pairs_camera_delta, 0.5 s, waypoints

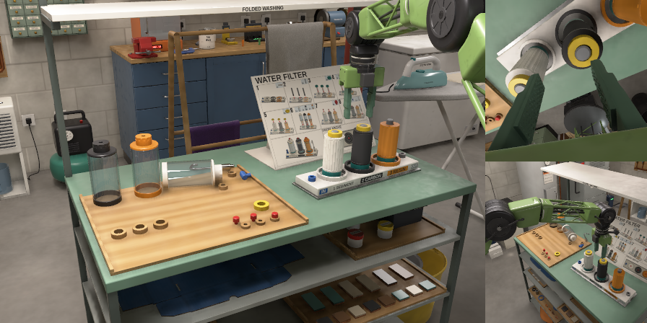R 323 -127 1366, 0 93 38, 98 -9 20, 56. Base. Camera 592, 0 -93 -38

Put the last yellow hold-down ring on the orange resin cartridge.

position x=-94 y=+22 z=-63 rotation rx=-0.3 ry=-4.1 rz=-1.7 | base forward=+0 left=+0 turn_left=+0.0
